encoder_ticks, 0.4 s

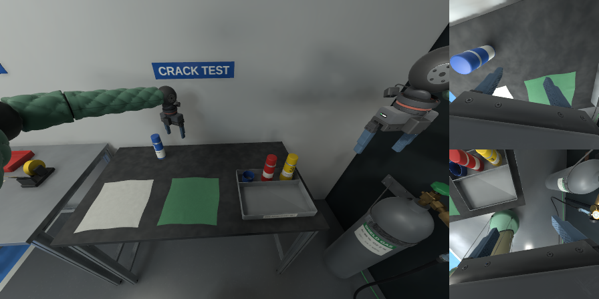R joints 98 91 -79 133 -77 104 -136, 480 -478 401, 0 0 -100, 0 -100 0, 110. L joints 95 39 -103 88 94 -80 19, 878 214 210, 0 0 -100, -48 -88 1, 85. Torso joints 746. Base. Camera 147 -8 695, 77 -4 -64, -6 -100 0
3161,3082,1152,3564,1171,3228,500,110,3128,2495,877,3047,3121,1138,2267,85,746,0,0,2048

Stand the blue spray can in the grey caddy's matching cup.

3159,3083,1151,3564,1169,3226,498,110,3119,2535,878,2976,3123,1134,2157,85,747,0,0,2048
